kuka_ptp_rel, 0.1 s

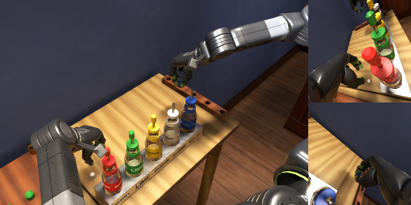R joints 110 16 -96 94 -111 70 -111, 531 38 172, 4 1 -100, 97 25 4, 5, tips 15 37 124, 23 56 125, 6 57 125, -9 40 60, -21 40 55. L joints 114 78 -111 91 120 -61 -46, 465 401 107, 0 -1 -100, -62 79 0, 27, tips 15 -26 124, 23 -67 125, 6 -68 125, -10 -40 66, -21 -39 59. Torso joints 267. Base. Camera -27 530 775, 60 -41 -69, -56 -83 0

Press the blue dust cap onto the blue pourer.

R: PTP_REL {A1 1.94, A2 -0.50, A3 1.34, A4 1.69, A5 1.46, A6 2.32, A7 1.97}
R: GRIP(0.0)
R: SET_little({little_x -0.2, little_y 0.6, little_z -1.2})
L: PTP_REL {A1 -2.38, A2 -0.70, A3 0.01, A4 -1.96, A5 1.57, A6 0.68, A7 -3.87}
L: GRIP(26.9)
